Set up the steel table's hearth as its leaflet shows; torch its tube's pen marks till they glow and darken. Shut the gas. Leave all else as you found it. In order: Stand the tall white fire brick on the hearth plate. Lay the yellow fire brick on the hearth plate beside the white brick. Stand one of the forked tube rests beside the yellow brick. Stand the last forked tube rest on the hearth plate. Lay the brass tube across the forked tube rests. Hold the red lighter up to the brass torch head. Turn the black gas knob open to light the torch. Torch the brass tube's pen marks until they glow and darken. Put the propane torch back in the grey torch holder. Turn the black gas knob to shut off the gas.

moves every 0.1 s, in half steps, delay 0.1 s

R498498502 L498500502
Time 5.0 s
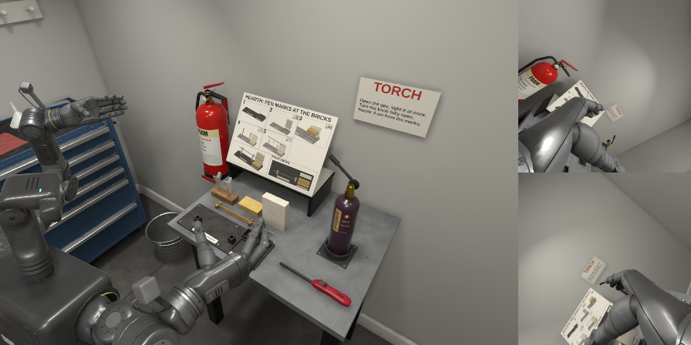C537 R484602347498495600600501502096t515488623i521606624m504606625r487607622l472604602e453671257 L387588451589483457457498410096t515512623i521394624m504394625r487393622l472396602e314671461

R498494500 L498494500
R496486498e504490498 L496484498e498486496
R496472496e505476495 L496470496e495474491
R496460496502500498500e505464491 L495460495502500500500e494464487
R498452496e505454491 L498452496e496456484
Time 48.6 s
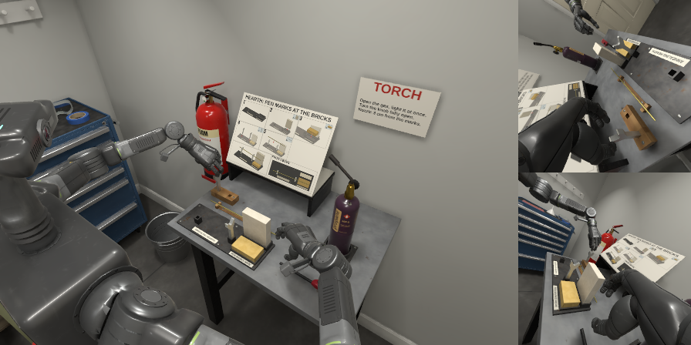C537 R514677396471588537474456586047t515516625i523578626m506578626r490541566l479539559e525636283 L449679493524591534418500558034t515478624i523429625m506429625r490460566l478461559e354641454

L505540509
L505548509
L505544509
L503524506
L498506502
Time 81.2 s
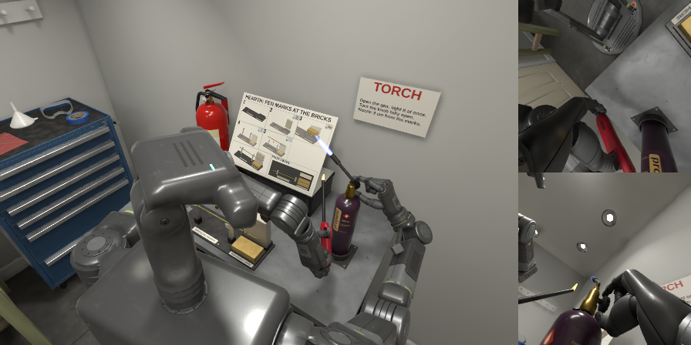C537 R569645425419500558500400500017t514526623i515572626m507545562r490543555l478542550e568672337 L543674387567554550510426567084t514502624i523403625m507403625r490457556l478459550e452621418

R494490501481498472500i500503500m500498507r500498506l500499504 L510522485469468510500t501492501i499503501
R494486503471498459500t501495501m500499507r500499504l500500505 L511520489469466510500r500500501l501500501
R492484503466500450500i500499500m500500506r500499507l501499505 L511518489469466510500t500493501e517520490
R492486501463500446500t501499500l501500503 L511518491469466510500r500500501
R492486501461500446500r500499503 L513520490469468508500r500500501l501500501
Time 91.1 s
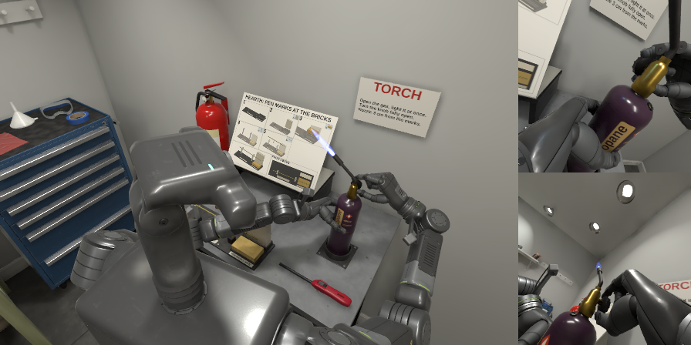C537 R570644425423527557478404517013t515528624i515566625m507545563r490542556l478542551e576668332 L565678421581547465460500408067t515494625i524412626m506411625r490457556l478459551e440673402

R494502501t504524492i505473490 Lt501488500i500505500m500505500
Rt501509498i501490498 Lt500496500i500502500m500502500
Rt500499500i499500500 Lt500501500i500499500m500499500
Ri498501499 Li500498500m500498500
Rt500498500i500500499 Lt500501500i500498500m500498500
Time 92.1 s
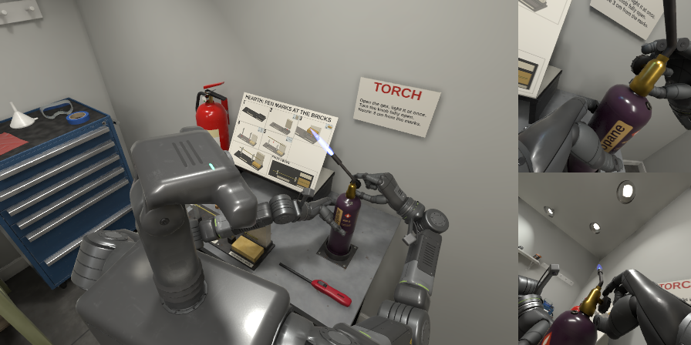C537 R569644425422527557478404517024t514520624i515575625m507544567r490540558l478541552e576668332 L565678421581547465460500408089t515506625i524401626m507401625r490457558l479460553e440673402

Ri500499500m499500505r500500503l501499506 Lr500502507l500500502
Rr500500502 Lr499500505l501500502
R502498496t501500500m500501502r500500502l501499504 Lr499500505
R520498484r500500502 Lr500500505l500500502
R541500471498500502500r500500502 Ll500500502
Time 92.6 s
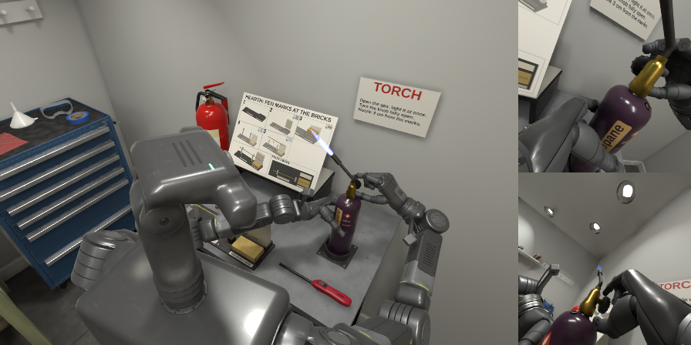C537 R570644425422527557478404517026t515519624i515576625m506543574r490540564l479539559e576668332 L565678421581547465460500408095t515509624i524398625m507398625r490460566l479461558e440673402

R552508464489500509500r500500502e523492473 Lr500500503
R552520462476502517500
R531530474463502527500 Lr500500501
R509536489454500536500 L496496500
R494540499446500541500 L481488506e483492512
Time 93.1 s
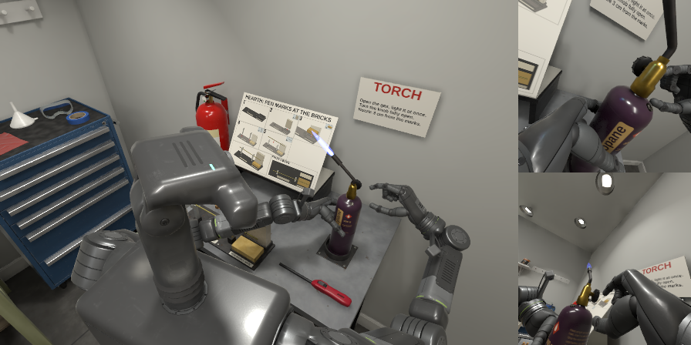C537 R581650417419526552494407537026t515519624i515576625m506544574r490540566l479539560e580669324 L565678421581547465460500408095t515509624i524398625m507398625r490460568l479461559e440673402

R490540499446502541500 L459476515r500500499e464488520
R490542499446502541500 L438466521500498500500e446486522
R490542499446502541500 L422462523500498502500r500500498
R492542499446502541500e511502456 L408466519500496504500
R492542497446500541500 L401474512503492508500
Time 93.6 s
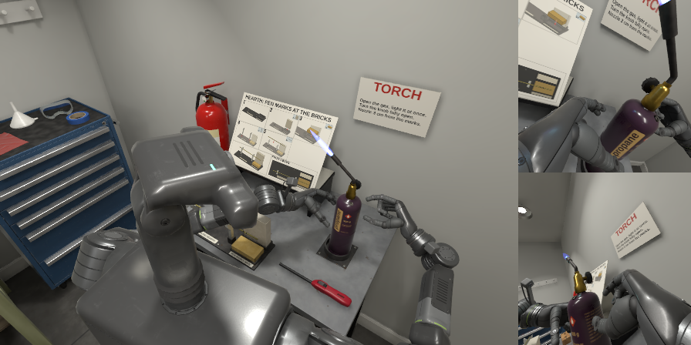C537 R579661417411516542525441577026t515519624i515576625m506544574r490540566l479539560e580675313 L551671426581548466462500408095t515509624i524398625m507398625r490460567l479461559e429670407

R492542497444500541500 L394482504504488514500
R490540497446502541500 L391488499504486516500
R492534499456502533500 L387490499508488515500e409478499
R494526499465500526500 L387492501512492517500e403466499
R496514498480500514500 L390494507518500518500
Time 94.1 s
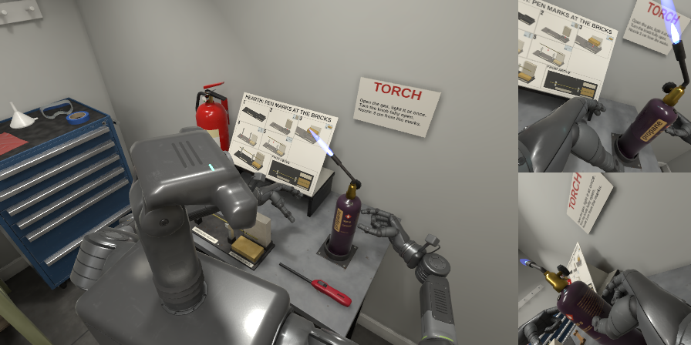C537 R578672416408502538538493592026t515519624i515576625m506544574r490540566l479539560e584673304 L522667428578559478472501404095t515509624i524398625m507398625r490460566l479461559e406667407

L391494511524508517500
L391496515532518518500
L393498519541528519500
L402500522544534517500
L414500522546538517500
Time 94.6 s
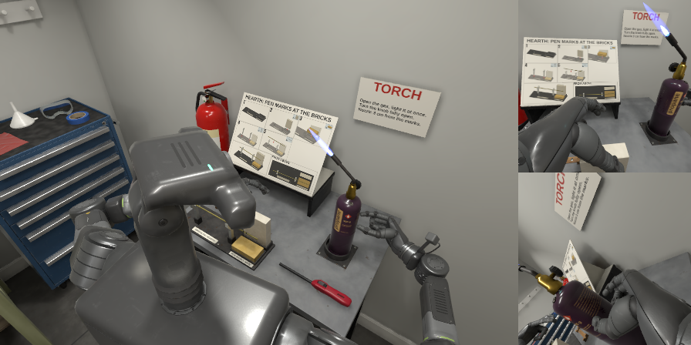C537 R577673416408500538538500592026t515519624i515576625m506544574r490540566l479539560e585672303 L492667432564576488457523413095t515509624i524398625m507398625r490460566l479461559e377652403

L426502523544538515500
L438502519540536513500e453430475
L444502519536532514500
L448502518534530512500
L452504516531530510500
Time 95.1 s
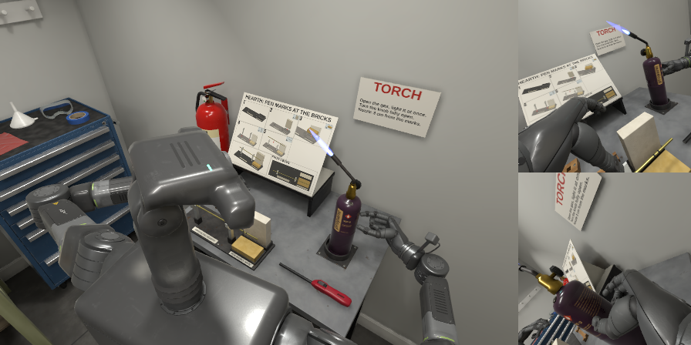C537 R577673416408500538538500592026t515519624i515576625m506544574r490540566l479539560e585672303 L474668439551586501429543444095t515509624i524398625m507398625r490460566l479461559e361633395

L452502516531530510500
L451502514534530512500
L449502514536532512500e486502480
L442504517540536513500e485508478
L436506518542540515500e488500481
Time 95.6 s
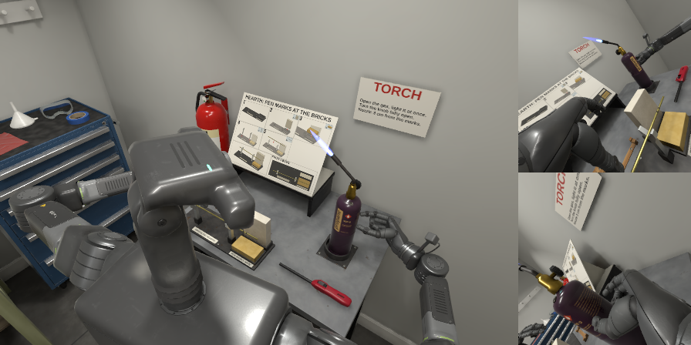C537 R577673416408500538538500592026t515519624i515576625m506544574r490540566l479539560e585672303 L459670444544589515413546481095t515509624i524398625m507398625r490460566l479461559e356629389

L442502517540536513500e490490487
L454500516533530510500e493486493
L475502507519518506500e495494495
L492498503
hold
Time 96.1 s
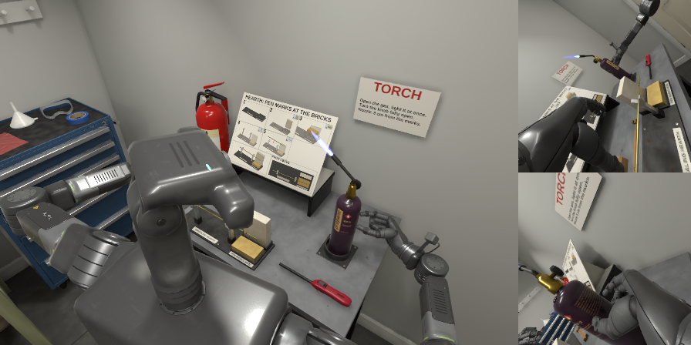C537 R577673416408500538538500592026t515519624i515576625m506544574r490540566l479539560e585672303 L447671448542586528409539515095t515509624i524398625m507398625r490460566l479461559e353628386

hold
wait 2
L502500498
R502498500
L502500498
hold
